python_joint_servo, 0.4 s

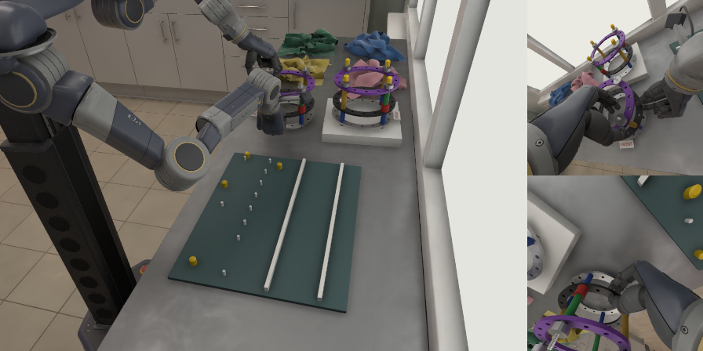R joints -4 54 -63 66 61 -63 153, 495 211 52, 12 94 -31, -4 -31 -95, 0, tips 15 39 123, 23 54 125, 6 53 126, -10 43 56, -22 42 51. L joints 67 100 -99 124 56 -65 79, 443 247 150, 0 0 -100, -98 -19 0, 35, tips 15 -22 124, 24 -72 126, 6 -72 125, -10 -40 66, -21 -39 60. Torso joints 655. Base. Camera 548 -823 641, -9 78 -62, 100 8 -4
right.servo_j([-0.069, 0.935, -1.105, 1.153, 1.067, -1.101, 2.671])
right.gripper.move(0.000)
right.move_thumb(0.015, 0.039, 0.123)
right.move_index(0.023, 0.054, 0.125)
right.move_middle(0.006, 0.053, 0.126)
right.move_ring(-0.010, 0.043, 0.056)
right.move_little(-0.022, 0.042, 0.051)
left.servo_j([1.178, 1.754, -1.727, 2.161, 0.984, -1.133, 1.374])
left.gripper.move(0.035)
left.move_thumb(0.015, -0.022, 0.124)
left.move_index(0.024, -0.072, 0.126)
left.move_middle(0.006, -0.072, 0.125)
left.move_ring(-0.010, -0.040, 0.066)
left.move_little(-0.021, -0.039, 0.060)
torso.move(0.655)
base.move(0.000, 0.000, 0.000)

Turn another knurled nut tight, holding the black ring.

right.servo_j([-0.071, 0.938, -1.105, 1.153, 1.068, -1.106, 2.674])
right.move_thumb(0.016, 0.064, 0.112)
right.move_index(0.022, 0.045, 0.122)
right.move_middle(0.004, 0.028, 0.107)
left.servo_j([0.814, 1.709, -1.719, 2.004, 1.102, -1.744, 2.167])
left.move_index(0.024, -0.073, 0.126)
left.move_middle(0.006, -0.071, 0.125)
